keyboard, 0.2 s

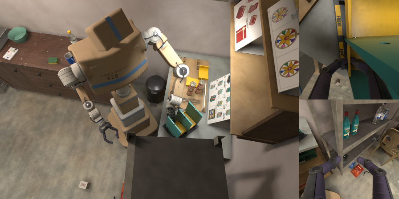R -277 1316 312, 55 52 -66, -75 -6 -66, 40, tips 0 -29 146, 0 28 147. L 162 1414 490, 11 98 -17, 57 -20 -80, 3, tips 0 10 146, 0 -10 146. Base. Camera 2306, -1 90 44, 100 1 0

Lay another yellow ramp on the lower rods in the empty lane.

L> z12 thumb 0 8 1 index 0 -8 1
